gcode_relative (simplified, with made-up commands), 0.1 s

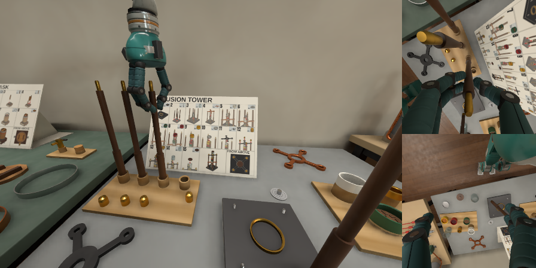R 250 -303 1164, 0 -1 -100, 0 100 -1, 126, tips 0 -75 146, 12 74 147, -12 74 147. L 495 229 1010, 1 1 -100, 95 -32 0, 12, tips 0 16 145, 12 -14 147, -12 -13 147. Base. Head 15 23. Camera 197 25 1075, 89 24 -39, 27 -96 0

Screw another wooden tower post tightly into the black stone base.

T2 G91 G1 X0.0 Y0.0 Z0.0 A0.0 B0.0 C0.0 S4.8
T2 M100 (thumb) 0.0 -1.1 0.0
